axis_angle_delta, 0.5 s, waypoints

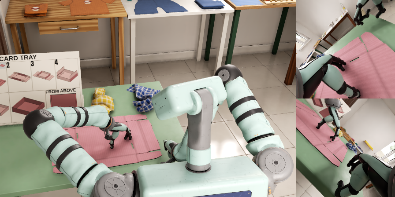R 424 1 20, 28 3 -96, 96 9 28, 30, tips 13 10 91, 13 68 91, 5 37 63. L 540 174 14, 1 -1 -100, -51 86 -1, 68, tips 13 3 104, 18 -86 105, 3 -71 105. Base. Camera -521 257 972, 81 -15 -57, -16 -99 3

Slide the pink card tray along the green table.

right position: 0.1 -0.1 -0.1; thumb: 0.0 0.0 0.0; index: 0.0 0.0 0.0; middle: 0.0 0.0 0.0
left position: -0.1 -0.2 -0.6; rotation: 0.52 0.79 -0.32 0.9; gripper: 8.1; thumb: 0.1 0.4 0.1; index: 0.0 0.0 0.0; middle: 0.3 -2.5 0.1
base: -1.7 -11.8 0.0
